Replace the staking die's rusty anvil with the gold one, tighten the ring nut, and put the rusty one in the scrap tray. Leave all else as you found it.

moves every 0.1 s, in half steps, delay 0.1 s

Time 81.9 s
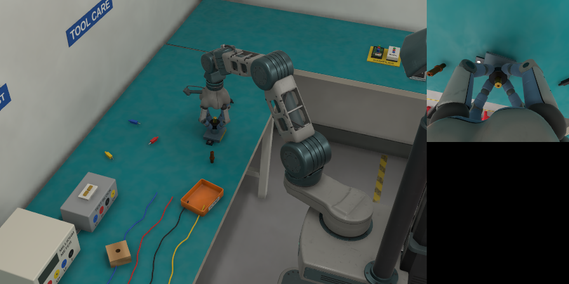C541 R501805629500600500576500565029t500477657i524500657m500525657r476500657e541714576

R500498500500524500500
R500500500500492500500
hold
hold
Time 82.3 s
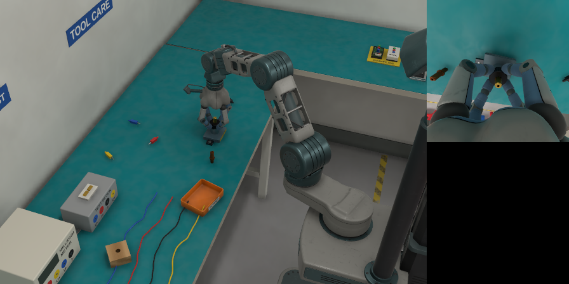C541 R501805629500600500577500564029t500477657i524500657m500525657r476500657e541714576

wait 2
Rt500516493i476500488m500476488r523500488
R500498500t500501500i499500500m500501500r499500500
Rt500498500i502500500m500502500r498500500
Rt500496500i504500500m500504500r496500500
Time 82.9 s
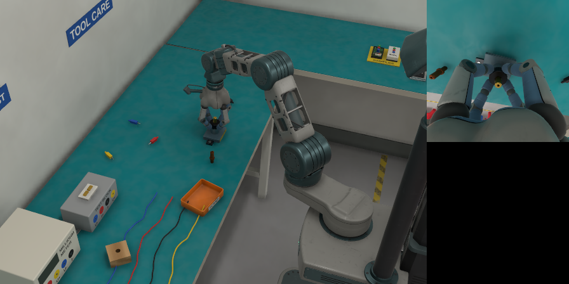C541 R501804629500600500578500563034t500475657i526500658m500528657r473500657e541714576

Rt500493500i506500500m500506500r494500500
Rt500492500i507500500m500506500r493500500
Rt500495500i504500500m500503500r496500500
hold
